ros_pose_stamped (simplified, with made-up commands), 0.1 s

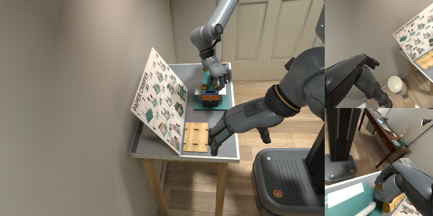R 493 -44 943, 4 -6 -100, -56 83 -7, 17, tips 17 29 124, 25 61 125, 6 63 125, -13 40 60. L 478 427 1158, 0 0 -100, -100 -1 0, 96, tips 17 13 122, 29 -106 123, 6 -107 125, -18 -107 121. Base. Camera 563 774 1609, 17 -70 -69, -99 -10 -14
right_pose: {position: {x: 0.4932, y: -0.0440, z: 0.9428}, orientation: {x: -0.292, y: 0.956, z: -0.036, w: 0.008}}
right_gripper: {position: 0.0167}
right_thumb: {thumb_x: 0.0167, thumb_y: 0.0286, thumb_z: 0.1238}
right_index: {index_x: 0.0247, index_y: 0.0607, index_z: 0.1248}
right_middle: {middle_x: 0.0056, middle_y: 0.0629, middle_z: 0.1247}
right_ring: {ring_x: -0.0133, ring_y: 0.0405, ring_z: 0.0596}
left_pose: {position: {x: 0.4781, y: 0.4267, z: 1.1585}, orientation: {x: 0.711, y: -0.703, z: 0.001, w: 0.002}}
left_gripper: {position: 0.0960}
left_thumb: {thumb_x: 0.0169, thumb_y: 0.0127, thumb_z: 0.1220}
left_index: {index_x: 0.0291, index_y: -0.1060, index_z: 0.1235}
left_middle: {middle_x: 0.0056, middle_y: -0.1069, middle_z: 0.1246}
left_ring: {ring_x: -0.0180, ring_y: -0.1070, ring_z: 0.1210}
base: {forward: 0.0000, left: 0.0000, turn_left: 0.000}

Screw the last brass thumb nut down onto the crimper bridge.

right_pose: {position: {x: 0.4952, y: -0.0437, z: 0.9417}, orientation: {x: -0.071, y: 0.997, z: -0.016, w: 0.001}}
right_gripper: {position: 0.0015}
right_thumb: {thumb_x: 0.0177, thumb_y: 0.0421, thumb_z: 0.1200}
right_index: {index_x: 0.0237, index_y: 0.0537, index_z: 0.1226}
right_middle: {middle_x: 0.0056, middle_y: 0.0562, middle_z: 0.1218}
right_ring: {ring_x: -0.0132, ring_y: 0.0410, ring_z: 0.0579}
left_pose: {position: {x: 0.4789, y: 0.4271, z: 1.1582}, orientation: {x: 0.711, y: -0.703, z: 0.001, w: 0.002}}
base: {forward: 0.0001, left: 0.0000, turn_left: 0.000}
